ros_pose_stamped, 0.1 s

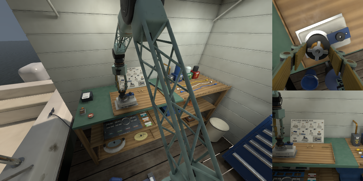R 859 60 227, 0 0 -100, -48 -88 0, 67. Base. Camera 64 181 722, 79 -27 -55, -33 -94 0
pose: {position: {x: 0.8591, y: 0.0598, z: 0.2273}, orientation: {x: 0.968, y: -0.250, z: -0.001, w: 0.001}}
gripper: {position: 0.0671}
base: {forward: 0.0000, left: 0.0000, turn_left: 0.000}

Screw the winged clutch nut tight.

pose: {position: {x: 0.8591, y: 0.0597, z: 0.2273}, orientation: {x: 0.969, y: -0.249, z: -0.001, w: 0.001}}
gripper: {position: 0.0442}
base: {forward: -0.0001, left: 0.0000, turn_left: 0.000}
